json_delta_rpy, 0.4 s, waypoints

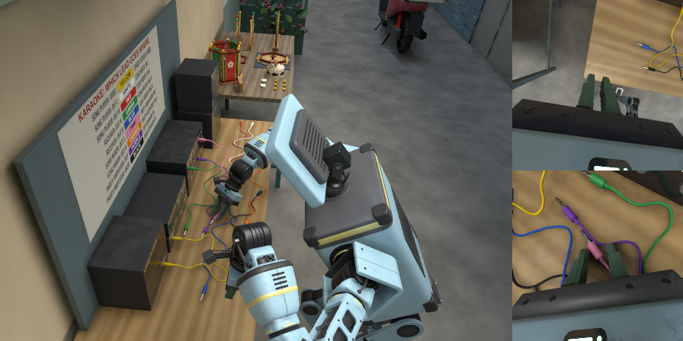R 543 -223 799, 42 46 -78, 73 -68 0, 31. L 405 326 1058, 23 0 -97, 1 -100 0, 12. Base. Camera 312 960 1934, 5 -80 -60, -99 -10 4

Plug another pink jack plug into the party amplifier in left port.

{"right": {"position": {"x": 0.0, "y": 0.0, "z": 0.4}, "grip": 0.00}, "left": {"position": {"x": 0.2, "y": -0.3, "z": -0.2}}, "base": {"forward": 0.1, "left": 0.0, "turn_left": 0.0}}
